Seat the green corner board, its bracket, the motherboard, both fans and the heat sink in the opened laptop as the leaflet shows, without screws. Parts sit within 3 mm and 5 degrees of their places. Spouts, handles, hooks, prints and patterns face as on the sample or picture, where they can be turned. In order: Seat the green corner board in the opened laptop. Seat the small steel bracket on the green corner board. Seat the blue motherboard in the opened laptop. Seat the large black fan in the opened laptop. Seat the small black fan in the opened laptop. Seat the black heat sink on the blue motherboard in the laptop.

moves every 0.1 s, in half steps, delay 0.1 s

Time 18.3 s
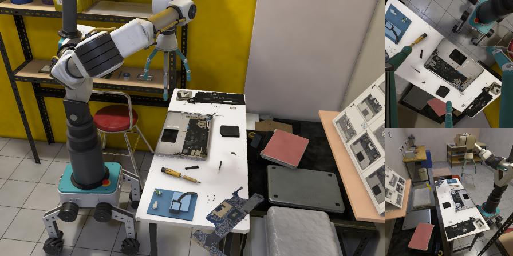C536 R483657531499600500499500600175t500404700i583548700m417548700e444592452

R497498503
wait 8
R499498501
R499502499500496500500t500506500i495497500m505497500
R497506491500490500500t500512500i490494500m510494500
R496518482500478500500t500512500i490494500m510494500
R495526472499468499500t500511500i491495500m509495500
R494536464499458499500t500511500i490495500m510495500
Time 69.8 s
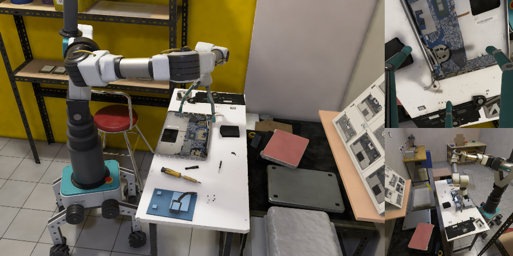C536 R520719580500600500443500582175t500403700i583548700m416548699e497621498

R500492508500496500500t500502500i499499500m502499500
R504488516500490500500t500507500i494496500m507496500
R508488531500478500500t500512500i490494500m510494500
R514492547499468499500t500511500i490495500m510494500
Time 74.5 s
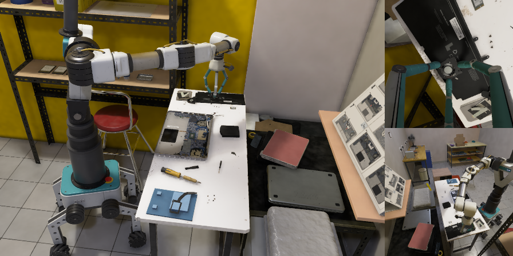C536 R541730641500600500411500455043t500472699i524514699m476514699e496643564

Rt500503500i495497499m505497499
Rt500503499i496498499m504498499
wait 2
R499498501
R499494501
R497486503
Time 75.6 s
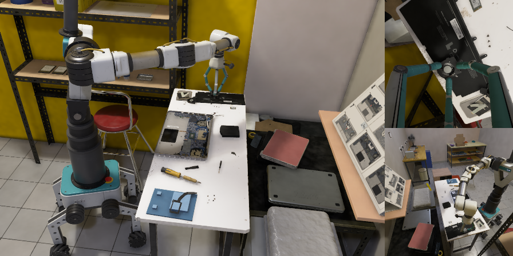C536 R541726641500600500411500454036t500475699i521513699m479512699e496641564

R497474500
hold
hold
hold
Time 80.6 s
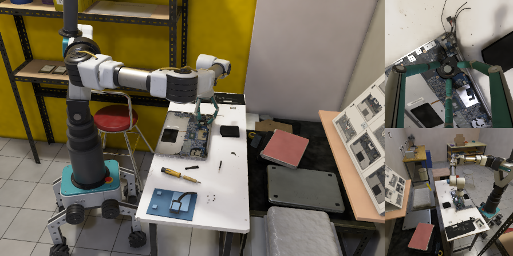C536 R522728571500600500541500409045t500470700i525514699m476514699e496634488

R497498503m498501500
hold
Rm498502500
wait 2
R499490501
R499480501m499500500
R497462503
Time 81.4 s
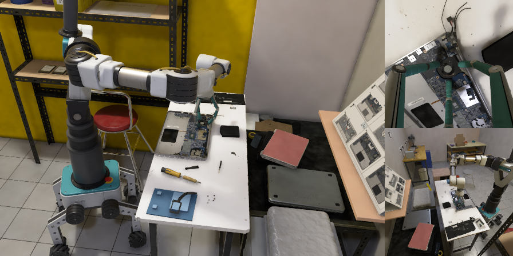C536 R522728571500600500541500409048t500470700i526515700m473516699e496634489

R495448510m501499500
R491444528501504499500
R486450555500506497500t500497500i503501500m499501500e512474536
R479466586502508496500t500496500i504502500m497502500e522478567
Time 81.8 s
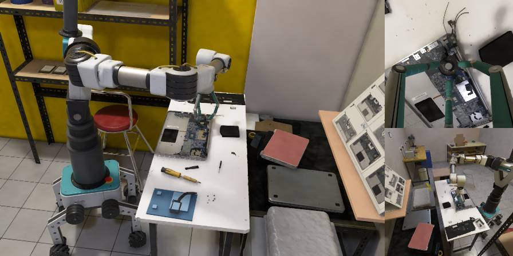C536 R522722572500600500540500409048t500470700i526515700m473516699e496631489

R473480614500510494500
R468492632503512494500
R465498641504512493500
R465504641504514493500
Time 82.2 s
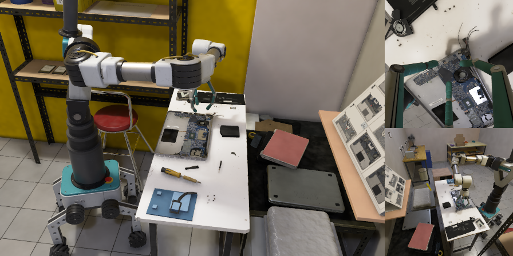C536 R518717589503600501535500406055t500466700i530517700m471517699e500628502

R465514641503512492500
R467524633503512492500e511510622
R470534622504510493500e505518613
R476532591503508494500e500516585
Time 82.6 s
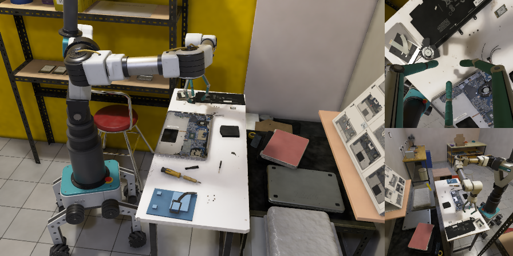C536 R513719611507600502529500404055t500466700i530517700m470517699e503629523

R484524562503506497500
R492514532
R494506514
hold
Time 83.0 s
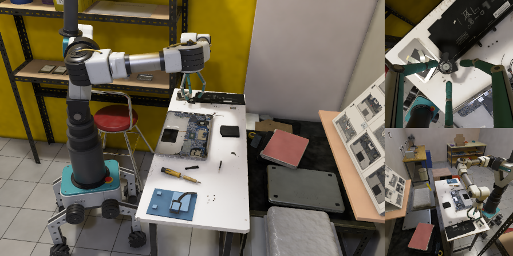C536 R510724623509600503525501403055t500466700i530517700m470517699e503631535

hold
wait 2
R499502501
R499506501
R499516501
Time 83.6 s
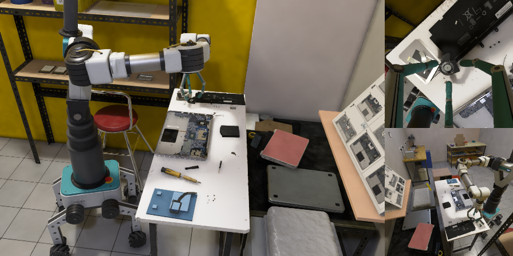C536 R510724624509600504525501403055t500466700i530517700m470517699e503631535

R497522500
R497524500
R497520500
R499514501
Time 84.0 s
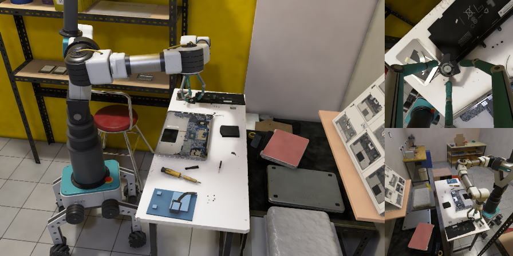C536 R510728624509600503525501403055t500466700i530517700m470517699e503633535

R499508501
hold
hold
Rt500503500i497498500m502499500
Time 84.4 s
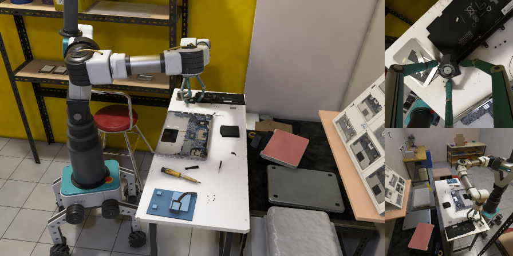C536 R510730624509600503525501403055t500466700i530517700m470517699e503634535

Rt500509500i492496500m507496500
Rt500512500i489494500m510494500
Rt500502500i498499500m502499500
Rt500504499i495497499m504497499
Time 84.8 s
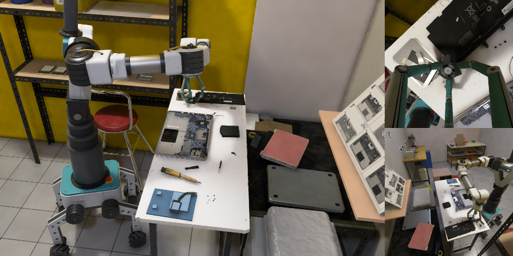C536 R510730624509600504525501403038t500475700i522513700m478513700e503634535

Rt500506498i493495498m506496498
hold
hold
hold
hold
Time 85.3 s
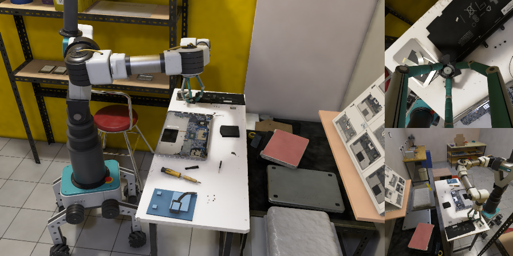C536 R510730624509600504525501403034t500478699i521512699m478512699e503634535

R499496501
R499494501
R499484501
R499476501
R497466500
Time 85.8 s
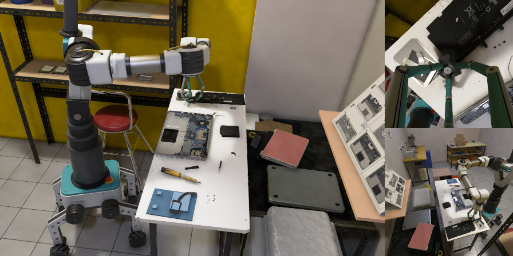C536 R510729624509600503525501403034t500478699i521512699m478512699e503634535

R497464500
R499468501
R499476501
R497484503
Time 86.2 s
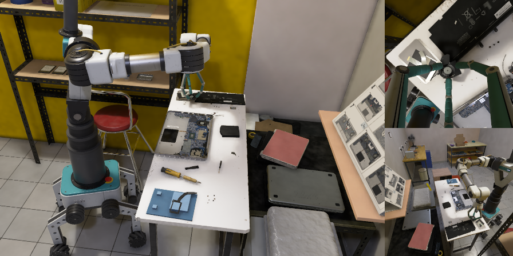C536 R510723624509599504525501403034t500478699i521512699m478512699e503631535

hold
hold
hold
hold
R499486487500506500500
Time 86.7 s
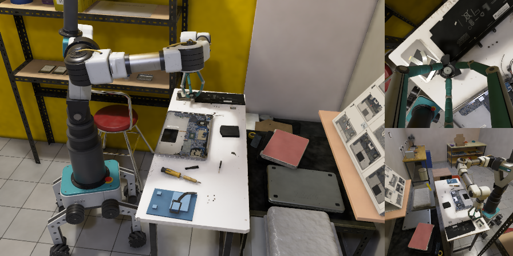C536 R510722624509600503525501403034t500478699i521512699m478512699e503630535

R499474470500512500500
R502466441501522501500
R501470414503532503500
R503480387503542503500e495484389
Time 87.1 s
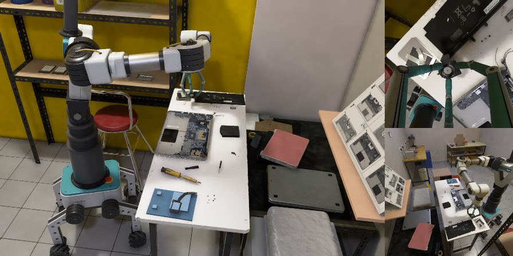C536 R510719618509600503517502401034t500478699i521512699m478512699e503629531

R503490373501548504500e489488378
R502496366503550506500e482492374
R502498366501550507500
R502498363501550507500
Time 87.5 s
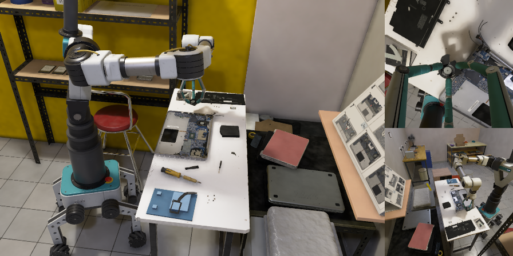C536 R511717601508600503495503400034t500478699i521512699m478512699e501626512

R501498364500552506500
R501498364500552506500
R501498364500552506500
R504498364500550506500e440506381
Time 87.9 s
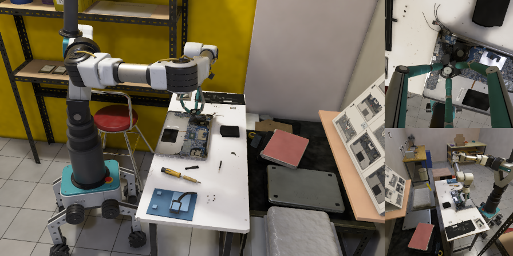C536 R512717576505600502463504407034t500478699i521512699m478512699e496626490

R504498364498550504500e432506382
R504498364498552504500e427508388
R501498364498552504500e424514396
R502498363498552504500e418518399
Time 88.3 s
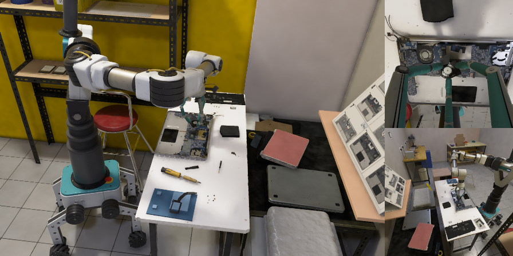C536 R513717553503600501438503422034t500478699i521512699m478512699e486628471

R504500364498550504500e418516410
R504512370498548504500
R503522381498544504500
R501526408497536503500
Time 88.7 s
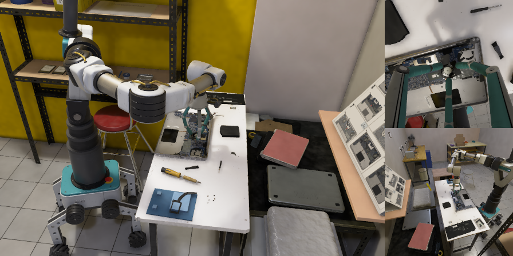C536 R514718531501600501418501442034t500478699i521512699m478512699e472630455

R499524435499526501500
R498516466
R498508486497506500500
hold
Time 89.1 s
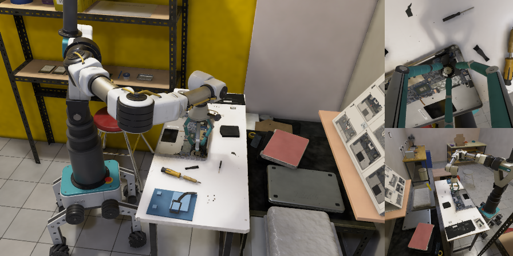C536 R514722520500600500411500455034t500478699i521512699m478512699e464633448

R499498501
hold
hold
R499500501
R499506501501500499500
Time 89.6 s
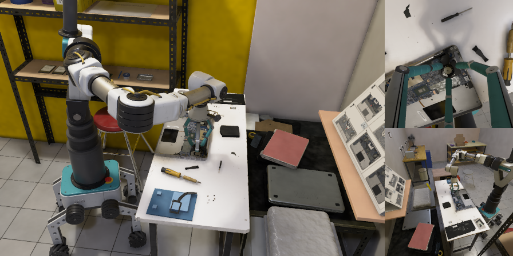C536 R514723520500600499411499455034t500478699i521512699m478512699e465633448

R499514501
R497522500
R499522501
R497520503
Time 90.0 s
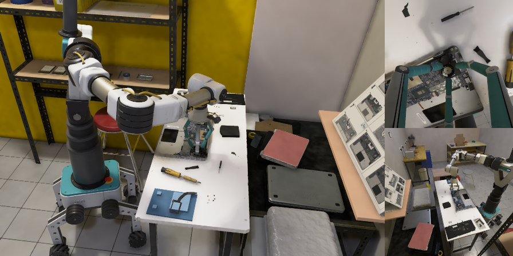C536 R514725520500600500411500455034t500478699i521512699m478512699e465634448

R497512503
R497506503
hold
Ri497499499m501500500
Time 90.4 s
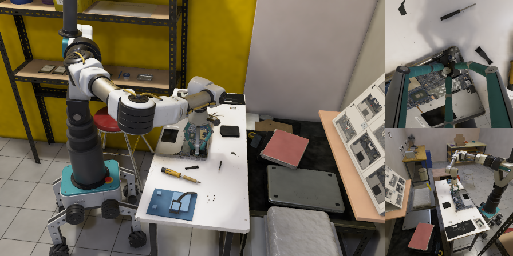C536 R514728520500600500411500455027t500481698i519510699m483509698e465635448

R499498501t500498501i499500500m498501501
Rt500493501i503502500m494504501
Rt500491501i506504500m492505501
Rm494504501
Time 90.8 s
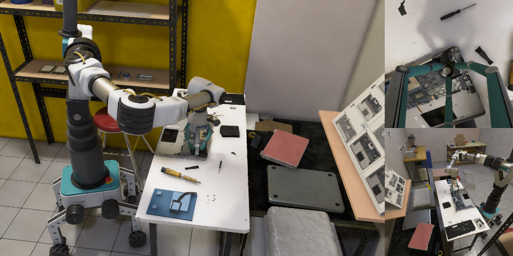C536 R514728520500600500411500455034t500476699i520511699m479512699e465635448

hold
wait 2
R499494501
R497490503t500502500i499499500m502499500
R498490504t500504500i497498500m504498500
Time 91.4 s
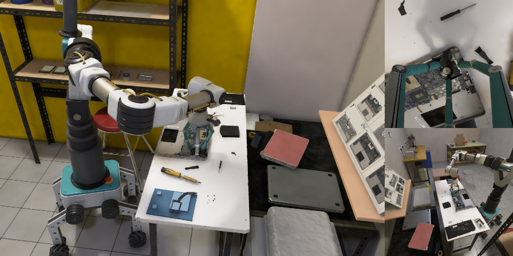C536 R514728520500600500411500455044t500472699i525514699m475515699e465635448

R497490506t500504500
Rt500504500i497498500m504498500
R498496504t500504500i497498500m503498500
Ri497498500
